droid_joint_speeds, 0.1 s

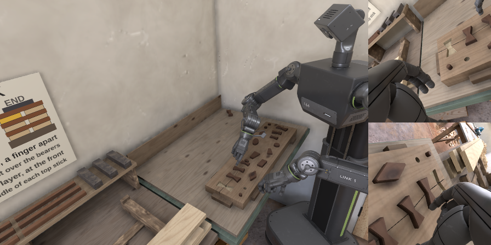R joints 31 41 -57 121 25 -71 15, 449 -105 108, 15 -23 -96, 71 71 -6, 40, tips 13 4 105, 13 77 105, 5 37 63, -9 34 55, -18 33 50. L joints 35 60 -53 123 49 -55 23, 459 175 155, 4 -3 -100, -82 57 -5, 50, tips 13 -8 104, 20 -70 105, 6 -71 106, -8 -34 55, -18 -33 50. Torso joints 801. Base. Camera 884 708 837, -18 -86 -47, -96 27 -11

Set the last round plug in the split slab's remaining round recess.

[0.06, 0.22, -0.14, 0.07, 0.24, 0.36, -0.59, 0.67, 0.000, 0.057, -0.001, 0.000, -0.042, 0.000, 0.000, 0.000, 0.000, 0.000, 0.000, 0.000, 0.000, 0.000, 0.000, 0.00, 0.00, 0.00, 0.00, 0.00, 0.00, 0.00, 0.38, 0.000, 0.000, 0.000, 0.000, 0.000, 0.000, 0.000, 0.000, 0.000, 0.000, 0.000, 0.000, 0.000, 0.000, 0.000, 0.000, 0.000, 0.000, 0.00]
